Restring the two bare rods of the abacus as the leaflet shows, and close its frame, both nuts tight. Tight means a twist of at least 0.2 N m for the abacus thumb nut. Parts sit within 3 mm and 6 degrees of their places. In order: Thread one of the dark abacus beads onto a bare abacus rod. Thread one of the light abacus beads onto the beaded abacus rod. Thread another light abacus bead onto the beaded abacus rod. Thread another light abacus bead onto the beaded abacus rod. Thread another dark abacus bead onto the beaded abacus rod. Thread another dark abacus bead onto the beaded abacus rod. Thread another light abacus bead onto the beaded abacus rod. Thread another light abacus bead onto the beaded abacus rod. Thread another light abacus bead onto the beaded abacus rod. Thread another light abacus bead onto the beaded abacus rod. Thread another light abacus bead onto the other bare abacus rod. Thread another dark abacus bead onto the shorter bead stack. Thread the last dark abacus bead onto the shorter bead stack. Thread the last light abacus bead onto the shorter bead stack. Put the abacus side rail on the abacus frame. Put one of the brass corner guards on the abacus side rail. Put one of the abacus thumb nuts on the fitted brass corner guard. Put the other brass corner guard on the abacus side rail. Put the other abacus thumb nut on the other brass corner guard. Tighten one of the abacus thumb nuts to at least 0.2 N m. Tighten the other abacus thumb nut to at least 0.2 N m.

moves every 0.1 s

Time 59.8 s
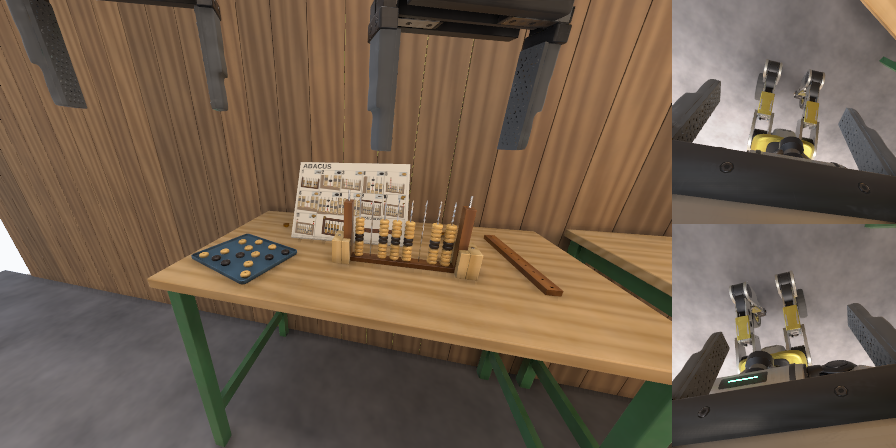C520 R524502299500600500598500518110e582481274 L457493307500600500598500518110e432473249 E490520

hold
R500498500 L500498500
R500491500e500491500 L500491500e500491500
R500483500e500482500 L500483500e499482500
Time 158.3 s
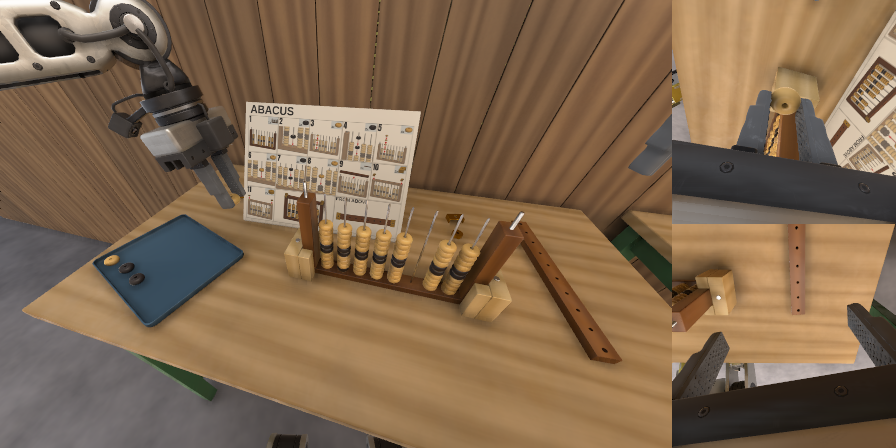C541 R604531309500600500600500498110e624508247 L460553327523597495521500598024e393508280 E501541

L548474493500499500500e529478516
L549475494e531477514
L550480494e534481515
L552486493500499499500e535485515
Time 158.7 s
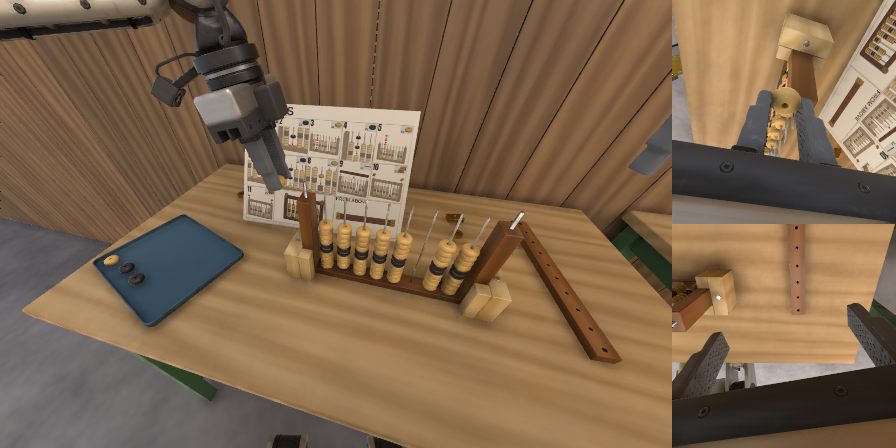C541 R604531309500600500600500498110e624508247 L482543324523597495520500598024e406499287 E501541

L554492493e538488515
L555497492e541490514
L555501492e543492512
L555502493501499500500
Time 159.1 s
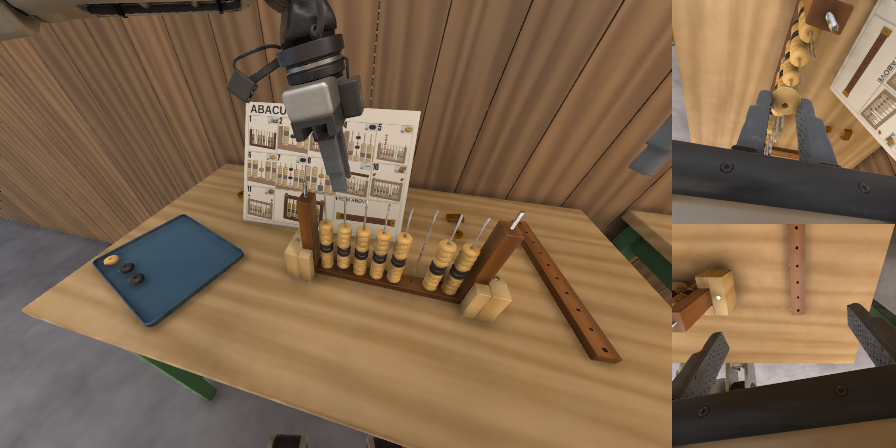C541 R604531309500600500600500498110e624508247 L505542320523597495519500598024e424494293 E501541

L555502493
L555502492500499499500
L554502492500499499500
L551502493
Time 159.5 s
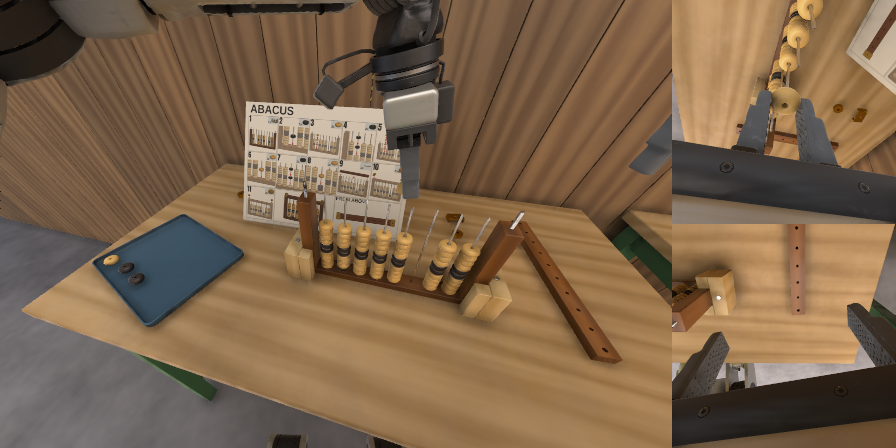C541 R604531309500600500600500498110e624508247 L529543317523597496518500598024e445493296 E501541

L540504495
L528505496
L514504498500499499500
hold
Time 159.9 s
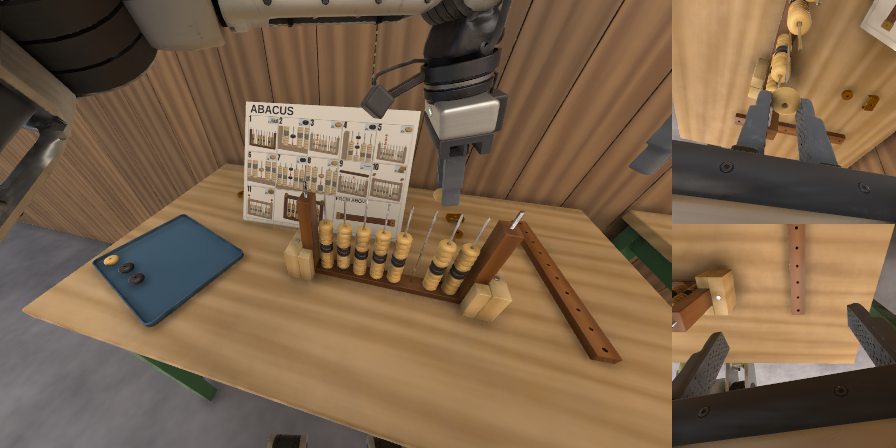C541 R604531309500600500600500498110e624508247 L539544315524597496517500599024e458495296 E501541

hold
hold
L500508500
L500517500
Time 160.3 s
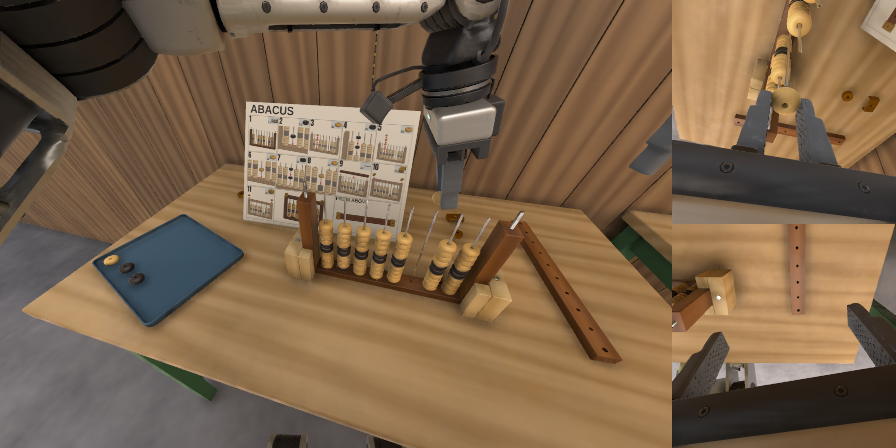C541 R604531309500600500600500498110e624508247 L539547315524597496517500599024e457496296 E501541

L499520500e499503502
L499518500e499503502
L500517500
L500518500
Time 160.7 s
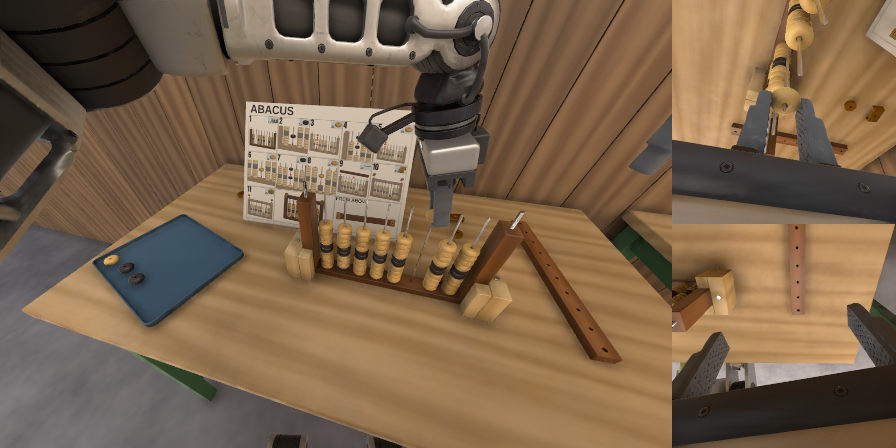C541 R604531309500600500600500498110e624508247 L539555315524597496517500599024e457498297 E501541

L500512500
hold
hold
hold
L500500500500500500514
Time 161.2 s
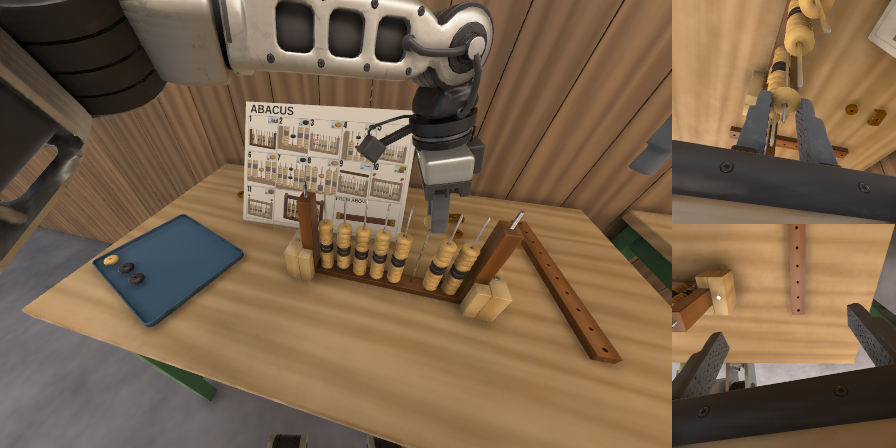C541 R604531309500600500600500498110e624508247 L539557315524597496517500599024e457499298 E501541

L500500500500500500512
hold
hold
L500492500
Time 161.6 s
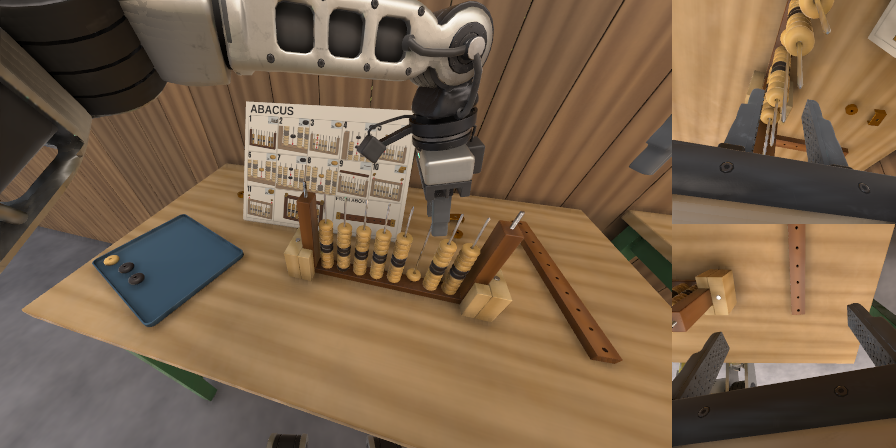C541 R604531309500600500600500498110e624508247 L539557315524597496517500599036e457499298 E501541

L499478500
L489470500
L472473501
L456481501500499500500
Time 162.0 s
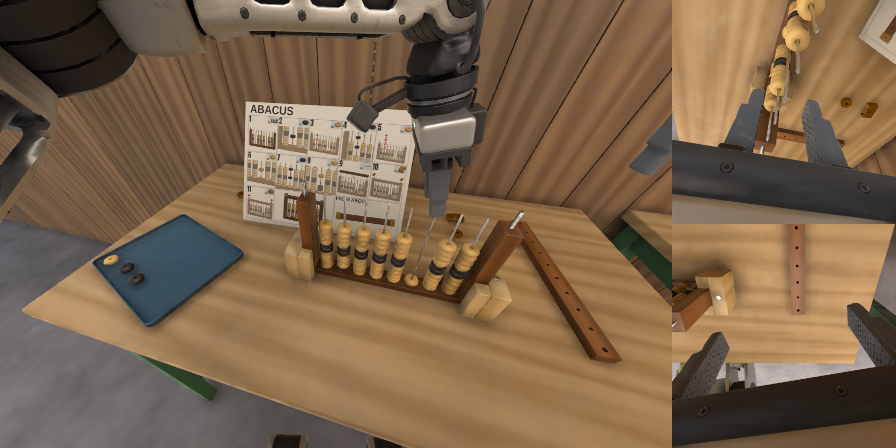C541 R604531309500600500600500498110e624508247 L533546316524597496517500599036e451495297 E501541

L448489501
L446494501500499501500e450495494
L446496502500499501500e451497491
L445496501e451501488
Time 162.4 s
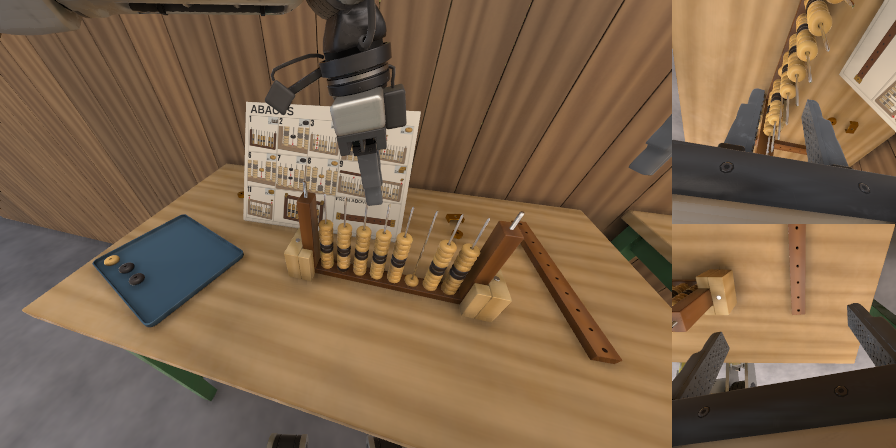C541 R604531309500600500600500498110e624508247 L511543316524597497515499599036e430493294 E501541

L444497501499499500500e452505486
L445498501e454507484
L445499501500499501500e456508482
L446504501500499501500e459512481
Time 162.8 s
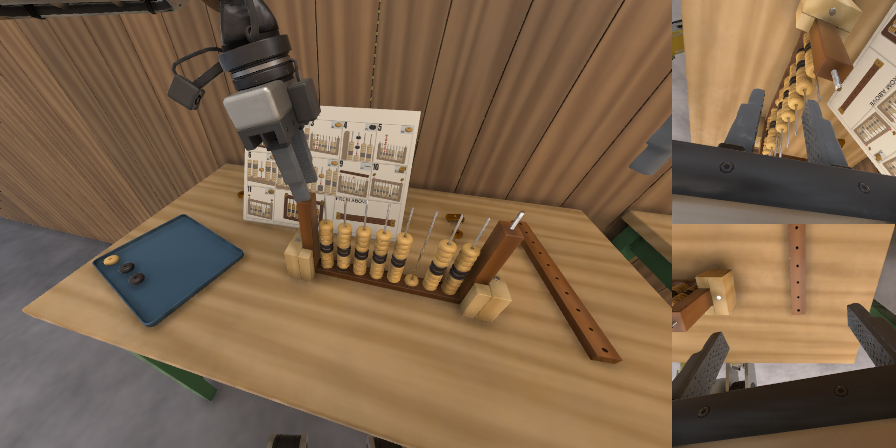C541 R604531309500600500600500498110e624508247 L487542317524597497513499599036e409495287 E501541

L448513501e461516480
L450520502499499500500
L450522502
L450523501500499501500
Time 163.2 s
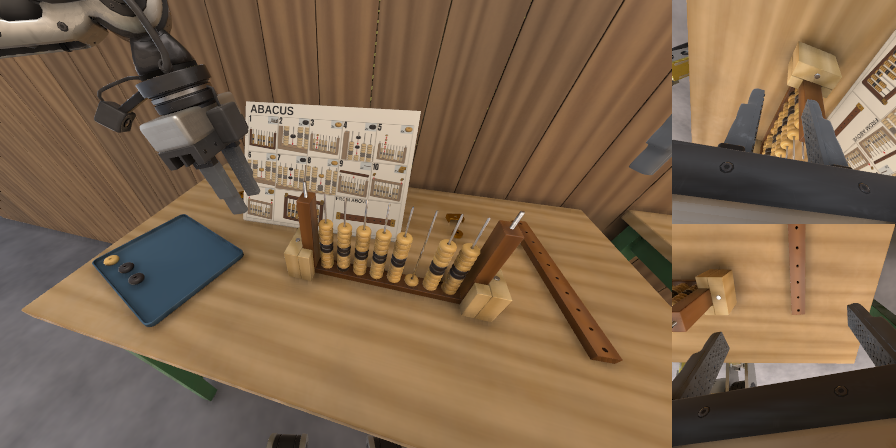C541 R604531309500600500600500498110e624508247 L465549317524597497512500599036e392504278 E501541

L451524501500498501500
L451524501
L451524501e477519473
L451524501500499500500e481518474
